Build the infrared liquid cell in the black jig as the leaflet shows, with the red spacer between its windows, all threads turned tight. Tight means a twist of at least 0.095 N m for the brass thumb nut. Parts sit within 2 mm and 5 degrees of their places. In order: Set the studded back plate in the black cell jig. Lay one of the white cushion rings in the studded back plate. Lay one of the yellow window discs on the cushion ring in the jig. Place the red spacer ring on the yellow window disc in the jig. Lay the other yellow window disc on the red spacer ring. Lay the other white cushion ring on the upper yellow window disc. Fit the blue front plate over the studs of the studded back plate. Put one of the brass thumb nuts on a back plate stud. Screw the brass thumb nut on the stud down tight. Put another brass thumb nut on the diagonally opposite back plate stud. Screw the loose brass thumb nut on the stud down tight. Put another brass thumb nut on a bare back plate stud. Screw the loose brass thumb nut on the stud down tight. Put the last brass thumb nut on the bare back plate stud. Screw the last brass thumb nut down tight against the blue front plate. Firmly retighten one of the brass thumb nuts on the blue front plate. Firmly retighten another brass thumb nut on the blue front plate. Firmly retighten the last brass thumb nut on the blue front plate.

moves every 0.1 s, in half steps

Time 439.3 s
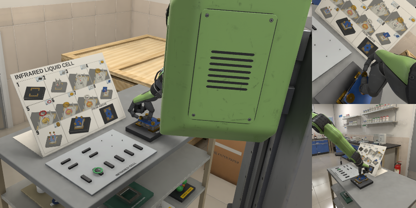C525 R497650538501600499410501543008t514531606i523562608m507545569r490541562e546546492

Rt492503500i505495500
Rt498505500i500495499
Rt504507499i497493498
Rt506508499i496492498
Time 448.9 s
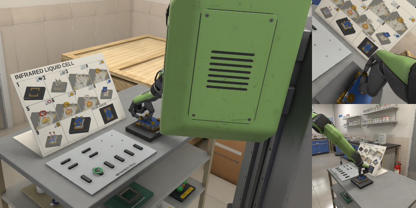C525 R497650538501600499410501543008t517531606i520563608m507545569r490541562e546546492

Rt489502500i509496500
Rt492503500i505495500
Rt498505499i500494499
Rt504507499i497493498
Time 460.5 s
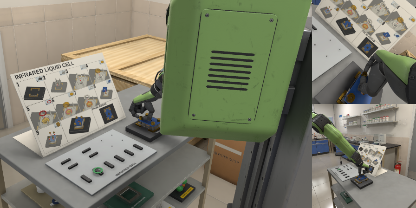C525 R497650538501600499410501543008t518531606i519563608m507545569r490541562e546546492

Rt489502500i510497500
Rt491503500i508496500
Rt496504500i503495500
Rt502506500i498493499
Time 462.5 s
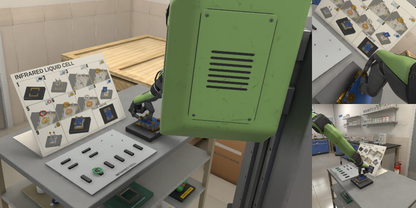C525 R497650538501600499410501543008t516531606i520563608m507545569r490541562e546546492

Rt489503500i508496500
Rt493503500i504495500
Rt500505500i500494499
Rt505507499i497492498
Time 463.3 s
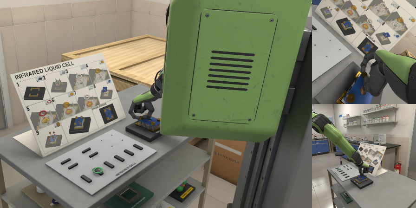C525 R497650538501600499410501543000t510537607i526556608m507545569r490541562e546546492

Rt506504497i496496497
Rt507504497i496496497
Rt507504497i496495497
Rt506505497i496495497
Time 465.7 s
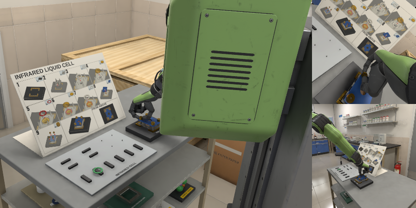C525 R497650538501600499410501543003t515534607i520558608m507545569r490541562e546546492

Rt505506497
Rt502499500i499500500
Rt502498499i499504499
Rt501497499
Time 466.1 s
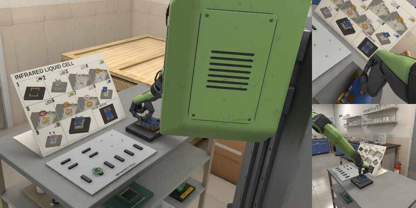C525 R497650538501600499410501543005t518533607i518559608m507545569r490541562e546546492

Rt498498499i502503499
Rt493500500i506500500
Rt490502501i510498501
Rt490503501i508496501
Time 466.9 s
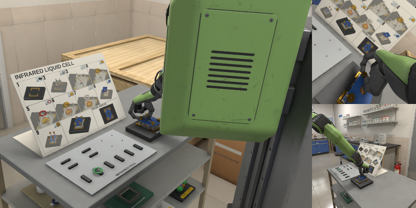C525 R497650538501600499410501543000t509537606i527555607m507545569r490541562e546546492

Ri496495498
hold
Rt506503497i496496497
Ri496496497
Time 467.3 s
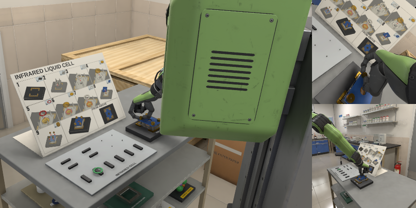C525 R497650538501600499410501543000t510536607i525556608m507545569r490541562e546546492

Rt507504497i495496497
Rt507505497
Ri497495497
Rt505506497
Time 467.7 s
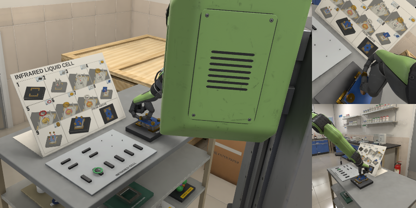C525 R497650538501600499410501543003t516534607i520558608m507545569r490541562e546546492

Rt502499500i498500500
Rt502499500i499502500
Rt502498499i499505499
Rt500498499i501504499
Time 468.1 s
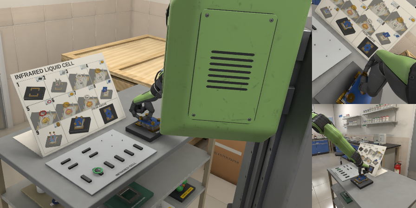C525 R497650538501600499410501543005t518532607i518561608m507545569r490541562e546546492

Rt495499500i504502500
Rt491501500i509498500
Rt489502500i509496500
Rt493503500i506495500
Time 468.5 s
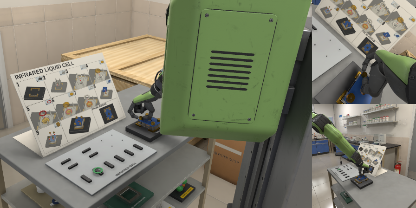C525 R497650538501600499410501543006t510532606i526561608m507545569r490541562e546546492

Rt498505500i501494500
Rt504507499i497493498
Rt505508498i495492497
Rt505504499i496495498
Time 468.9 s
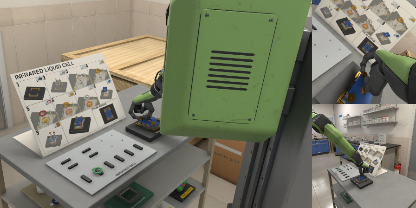C525 R497650538501600499410501543000t509537606i527555608m507545569r490541562e546546492

Rt505503499
Rt506503498i496496497
Rt506503498
Rt507504497i496496497
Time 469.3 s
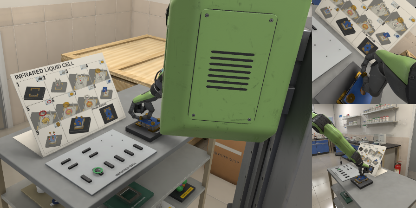C525 R497650538501600499410501543001t511535607i525557608m507545569r490541562e546546492

Ri496496497
Rt506505497i496495497
Rt505505497
Rt505506497
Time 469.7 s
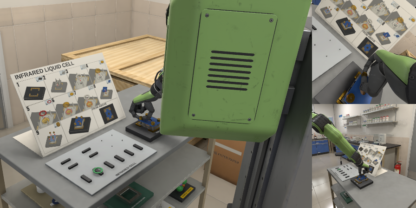C525 R497650538501600499410501543003t516534607i519558609m507545569r490541562e546546492

Rt502499499i499501499
Rt502498499i499504499
R500500498t500497500i499505500
Rt497498500i503503500
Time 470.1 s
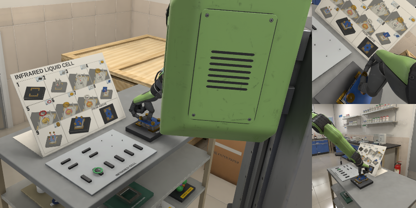C525 R497650538501600499410501543007t518532606i518562608m507545569r490541562e546546492

Rt492500500i507500500
Rt489502500i510497500
Rt490503500i507496500
Rt496504500i503495500
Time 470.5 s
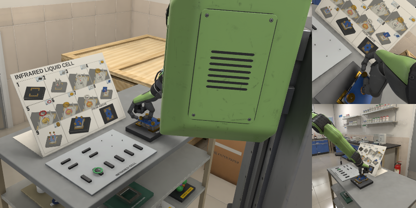C525 R497650538501600499410501543005t508532606i528560608m507545569r490541562e546546492

Rt502506499i498493498
Rt506508499i496492498
Rt506506499i496494498
Rt505504499
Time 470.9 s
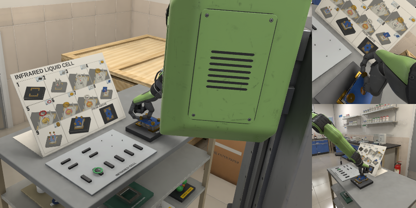C525 R497650538501600499410501543000t509537607i527555608m507545569r490541562e546546492

Ri496496497
Rt506503498
Rt507503498i496496497
Rt507504497i496496497
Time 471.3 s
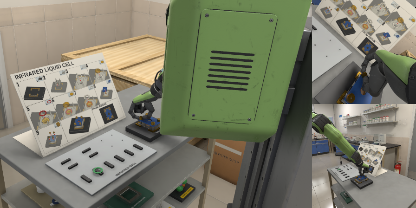C525 R497650538501600499410501543001t512535607i524557608m507545569r490541562e546546492

Rt507505497i496495497
Rt506505497i496495497
hold
Rt502499500i498500500
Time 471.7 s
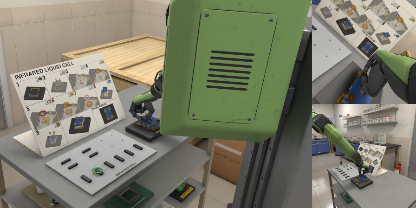C525 R497650538501600499410501543003t517534607i519558608m507545569r490541562e546546492

Rt502498500i500503500
Rt502497499i500505499
Rt499498499i502503499
Rt494500500i505501500
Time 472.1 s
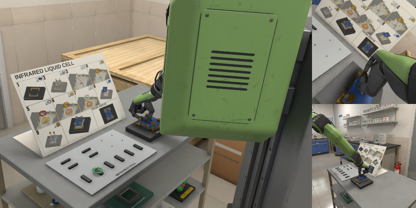C525 R497650538501600499410501543008t519531606i519562608m507545569r490541562e546546492

Rt490501500i509498500
Rt489503500i509496500
Ri505495500
Rt500505500i500494499
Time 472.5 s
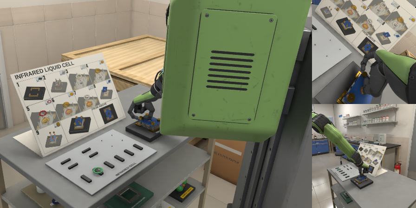C525 R497650538501600499410501543004t507533606i529559608m507545569r490541562e546546492

Rt505507499i496492498
Rt506508498i495492497
Rt505505499i496495498
Rt505504499
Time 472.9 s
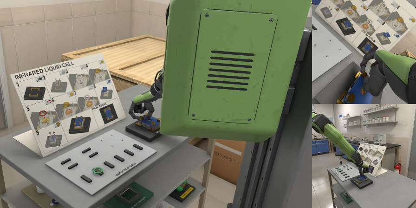C525 R497650538501600499410501543000t509537607i526555608m507545569r490541562e546546492

Rt506504498i496496497
Rt506504497i496496497
Rt507504497i496496497
Ri496495497
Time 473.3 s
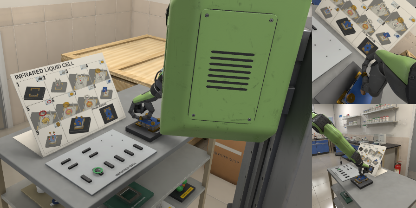C525 R497650538501600499410501543002t513535607i523557609m507545569r490541562e546546492

Rt506505497i496495497
Rt505506497
Rt505506497
Rt502499499i499501499
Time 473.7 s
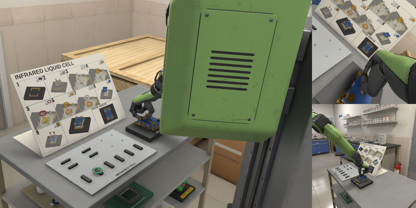C525 R497650538501600499410501543003t517534607i518558608m507545569r490541562e546546492

Rt502498499i500504499
Rt500498500
Rt496499500i504503500
Rt491500500i508499500
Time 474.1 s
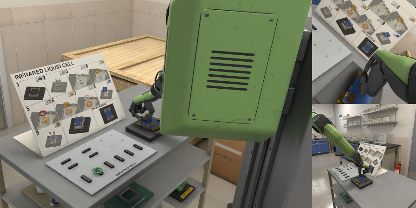C525 R497650538501600499410501543007t518532606i519562608m507545569r490541562e546546492

Rt489502500i510497500
Rt491503500i506496500
Rt497504500i502495500
Rt503506499i498493499
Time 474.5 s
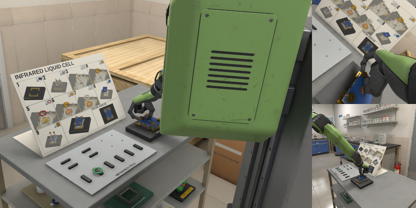C525 R497650538501600499410501543003t507534606i528558608m507545569r490541562e546546492

Rt506508499i496492498
Rt506505499i496494498
hold
Rt505503498i496496497
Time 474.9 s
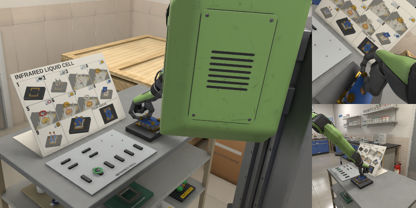C525 R497650538501600499410501543000t510537607i527555608m507545569r490541562e546546492

Rt506503498i496496497
Rt506504498i495496497
Rt507504497
Rt507505497i496495497
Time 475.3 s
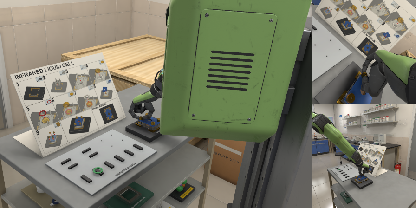C525 R497650538501600499410501543002t513534607i522558609m507545569r490541562e546546492

hold
Rt505506497
Rt502499499i498501499
Rt502498499i499504499
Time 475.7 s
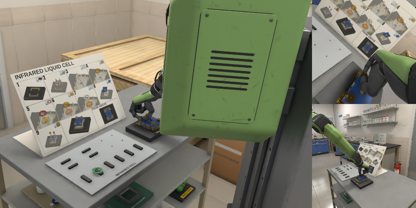C525 R497650538501600499410501543003t517533607i519558609m507545569r490541562e546546492

Rt501497499i499505499
Rt498498500i502503500
Rt493500500i506500500
Rt490502500i510497500
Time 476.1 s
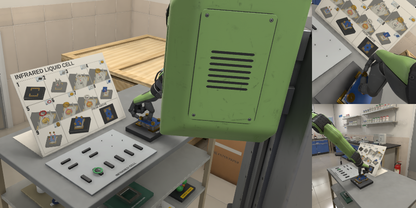C525 R497650538501600499410501543008t516531606i521563608m507545569r490541562e546546492

Rt490503500i509496500
Rt495504500i504495500
Rt501506500i499494499
Rt505507499i496492498
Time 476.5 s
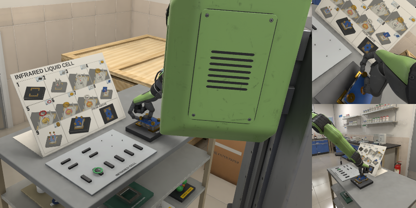C525 R497650538501600499410501543001t507535606i528557608m507545569r490541562e546546492

Rt506506499i496493498
Ri496495498
Rt505504498
Rt506503498i496496497
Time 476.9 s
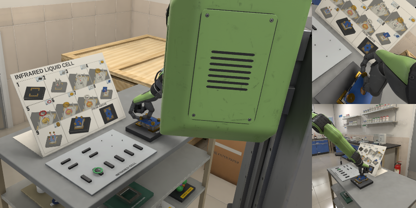C525 R497650538501600499410501543000t510536607i526556608m507545569r490541562e546546492

Ri496496497
Rt507504497i496496497
Rt507505497i496496497
Ri496495497
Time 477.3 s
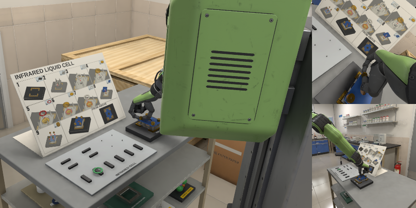C525 R497650538501600499410501543002t514534607i522558609m507545569r490541562e546546492

Rt505506497
Rt503499499i498500499
Ri499502499
Rt501498499i499505499
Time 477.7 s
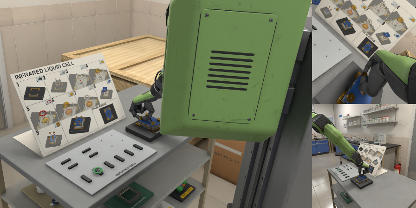C525 R497650538501600499410501543004t518533606i518559608m507545569r490541562e546546492

Rt499498500i501504500
Rt495499500i505502500
Rt491501500i509498500
Rt489502500i509496500
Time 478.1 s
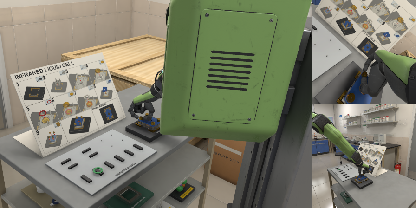C525 R497650538501600499410501543007t514532606i523563608m507545569r490541562e546546492

Rt492503500i505495500
Rt498504500i500494499
Rt504507499i497493498
Rt506508499i496492498
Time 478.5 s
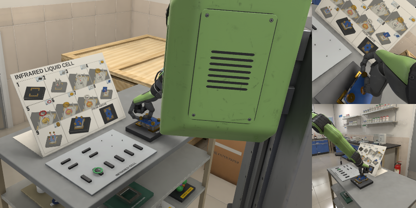C525 R497650538501600499410501543000t508536606i527556607m507545569r490541562e546546492

Rt506505499i497495498
Ri496496498
Rt506503498
Ri496496497
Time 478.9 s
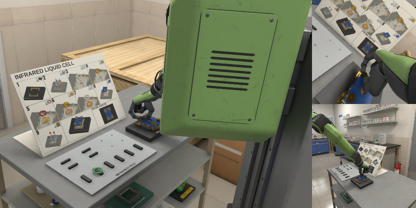C525 R497650538501600499410501543000t510536607i525556608m507545569r490541562e546546492

Rt506504497i496496497
Rt507505497i496496497
Rt507505497i496495497
hold
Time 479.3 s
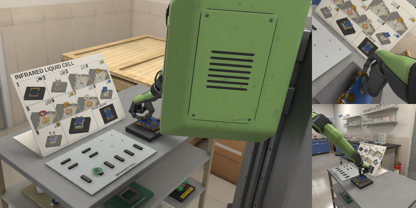C525 R497650538501600499410501543003t515534607i520558608m507545569r490541562e546546492

Rt505506497
Rt502499500i499501500
Rt501498499i499504499
Rt501497499
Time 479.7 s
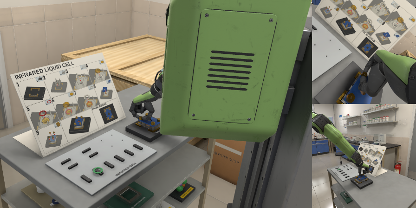C525 R497650538501600499410501543005t518533607i518560608m507545569r490541562e546546492

Rt497498500i503503500
Rt492500500i507500500
Rt489502500i510497500
Rt490503500i508496500
